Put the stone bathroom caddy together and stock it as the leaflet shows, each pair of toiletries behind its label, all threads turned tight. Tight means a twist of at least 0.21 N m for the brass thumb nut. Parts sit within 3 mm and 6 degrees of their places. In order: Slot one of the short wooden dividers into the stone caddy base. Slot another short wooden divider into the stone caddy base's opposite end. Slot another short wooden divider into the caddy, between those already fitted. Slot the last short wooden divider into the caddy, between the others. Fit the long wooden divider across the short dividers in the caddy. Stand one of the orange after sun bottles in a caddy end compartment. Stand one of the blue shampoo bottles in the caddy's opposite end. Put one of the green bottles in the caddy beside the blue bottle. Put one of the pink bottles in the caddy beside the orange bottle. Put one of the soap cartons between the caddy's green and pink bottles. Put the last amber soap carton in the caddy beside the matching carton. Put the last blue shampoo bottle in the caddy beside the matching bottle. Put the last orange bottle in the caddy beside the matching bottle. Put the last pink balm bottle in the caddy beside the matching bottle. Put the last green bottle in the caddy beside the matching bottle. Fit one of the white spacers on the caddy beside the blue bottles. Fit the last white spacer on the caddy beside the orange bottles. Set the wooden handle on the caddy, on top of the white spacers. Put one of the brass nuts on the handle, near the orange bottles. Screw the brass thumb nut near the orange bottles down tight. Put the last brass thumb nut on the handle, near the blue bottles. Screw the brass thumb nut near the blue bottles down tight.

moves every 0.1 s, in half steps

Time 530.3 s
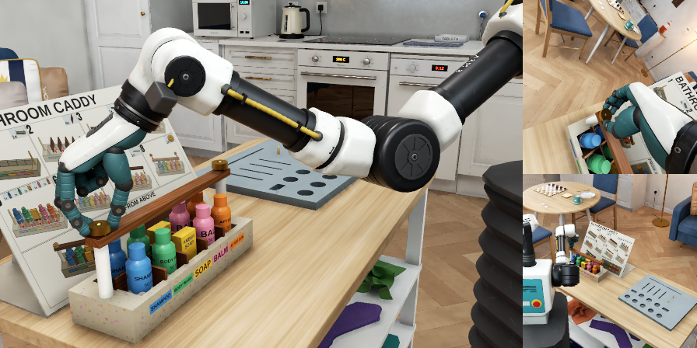C518 R450567406500600500402500481016t511531624i525563625m506561625r490543556l478542551e549549419

R505500494502514499500
R505498494500514500500
R505500494500514500500t518531486i496482493m501491495
R504500499500498500500
hold
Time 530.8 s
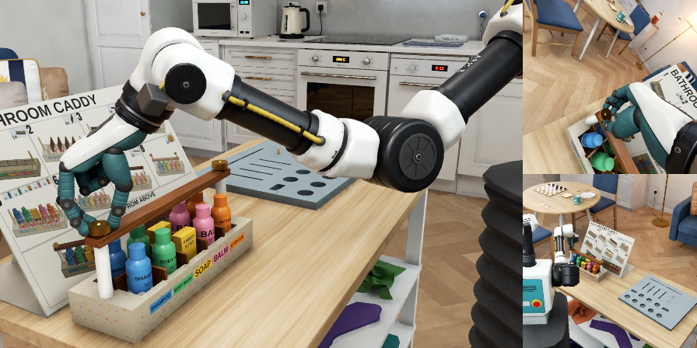C518 R450567406500600500401500489015t512531624i525564626m505559624r490543556l478542551e549549418

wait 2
Rt517531486i495480492
Rt512522492i496486495m500494497
Rt504507498i499496499m500498499
Rt500499500i500501500m500501500
Rt500497500i500503500m500504500
Rt501494500i500505500m500506500
Rt503489500i500510500m500513501r500500503l500500503
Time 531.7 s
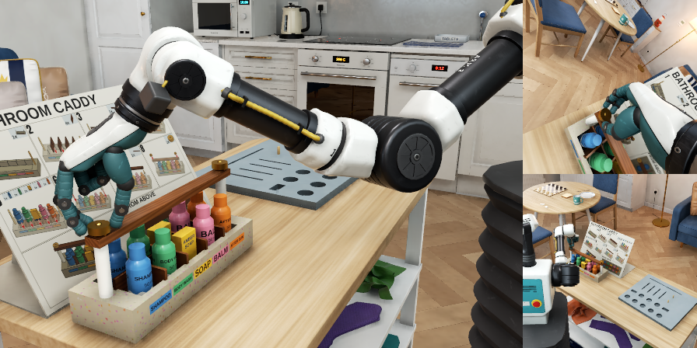C518 R450566406500600500401500487025t512526624i526569626m506564624r490543556l478542551e549549418

Rt504490500i498506500r500499504l500499504
Rt502495501m500506501r500497507l501498506
Rt501500500r500498504
Rt500502500l500500502
Ri500499500r500500502l500500502
hold
Rm501500500r500500502l501499502
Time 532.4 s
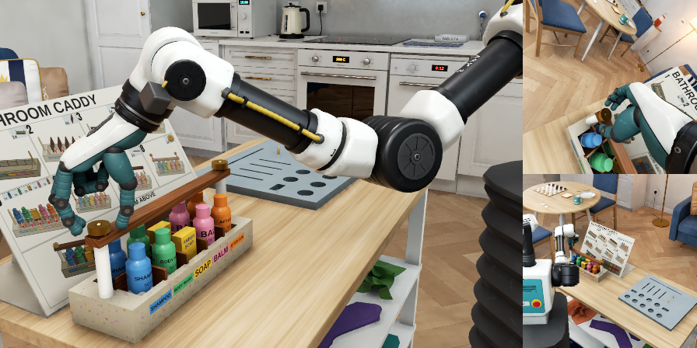C518 R450566406500600500401500487037t515520624i524573626m506573625r490541564l478540559e549549418

Rr500500502
hold
Rr500499501
R505492496
R505478496
R509460495
R516446495500496500500t500499500i500501500m500502500
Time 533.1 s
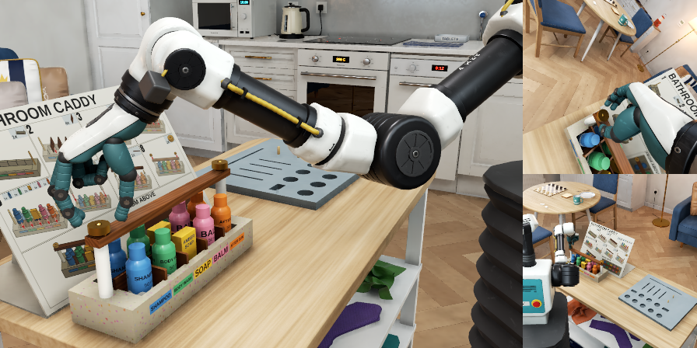C518 R450562406500600500401500487037t515520624i524573626m507573625r490540566l479539560e548547418

R537448489500488500500t500489500i500511500m500512500
R562458479501478502500
R577472468503472500500
R571480460502472499500
R556484459502476499500
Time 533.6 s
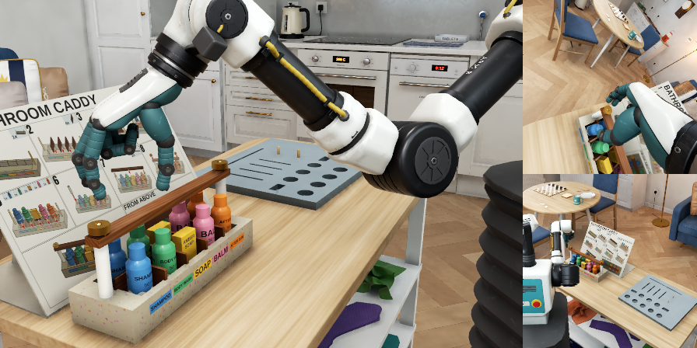C518 R463552402499600500404499471059t515510624i524584626m507584625r490540566l479539560e553549413

R543490464502482499500
R528494474502490499500
R516498482500494500500
hold
R506502495
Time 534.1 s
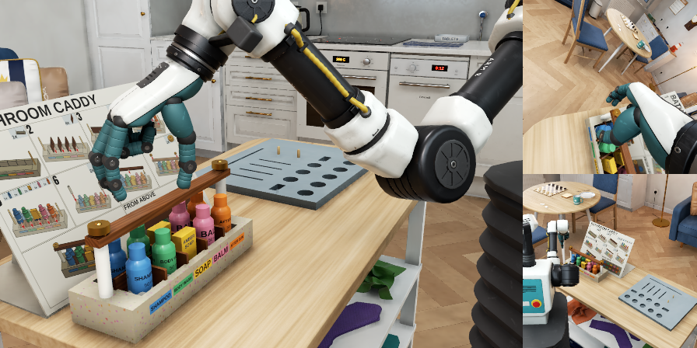C518 R469550396500600500407500462059t515509624i524584626m507585625r490540566l479539560e556550408

hold
hold
hold
hold
hold
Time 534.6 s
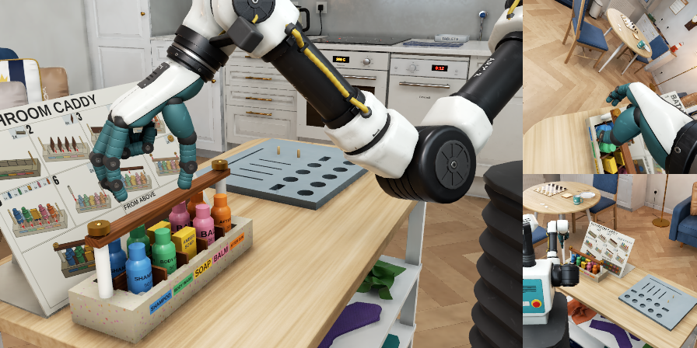C518 R469550396500600500407500462059t515509624i524584626m507585625r490540566l479539560e556550408

R502502496
hold
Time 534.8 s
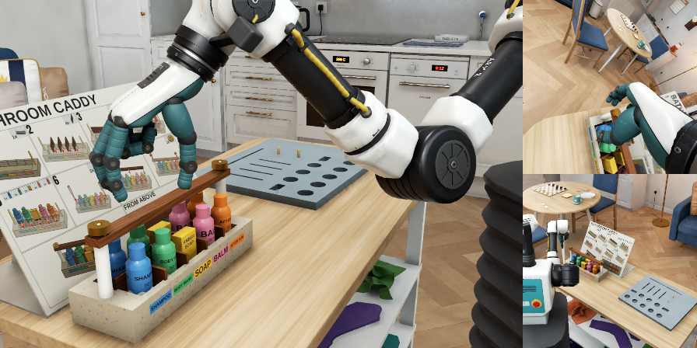C518 R469550396500600500407500462059t515509624i524584626m507585625r490540566l479539560e556550408

hold
hold
R505502496
done
